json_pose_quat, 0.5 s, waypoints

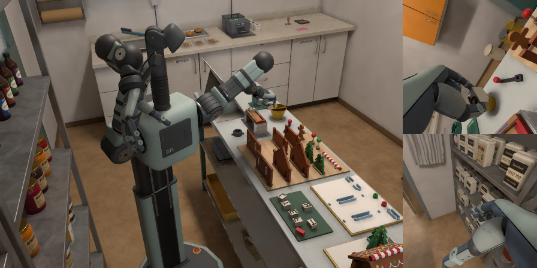R 482 -285 624, 60 29 -74, 26 -95 -16, 81, tips 13 -10 103, 18 89 104, 3 90 105, -11 90 102. L -1 690 165, -17 31 -93, -36 -90 -24, 18, tips 13 -19 104, 13 -60 105, 6 -38 52, -8 -35 47. Base. Camera 1103 -620 1048, -68 52 -53, 63 77 -6
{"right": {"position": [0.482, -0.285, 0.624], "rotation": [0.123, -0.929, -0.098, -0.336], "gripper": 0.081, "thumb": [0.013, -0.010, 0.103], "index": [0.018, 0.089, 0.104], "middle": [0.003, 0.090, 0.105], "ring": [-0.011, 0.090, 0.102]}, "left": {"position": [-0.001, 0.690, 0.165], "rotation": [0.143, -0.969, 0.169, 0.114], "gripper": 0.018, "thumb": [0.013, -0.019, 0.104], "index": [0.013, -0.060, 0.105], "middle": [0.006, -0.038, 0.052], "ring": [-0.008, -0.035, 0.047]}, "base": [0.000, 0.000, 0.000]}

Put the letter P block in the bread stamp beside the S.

{"left": {"position": [-0.111, 0.700, 0.135], "rotation": [0.040, -0.970, 0.201, 0.132], "gripper": 0.002, "thumb": [0.014, -0.035, 0.100], "index": [0.015, -0.043, 0.101]}}
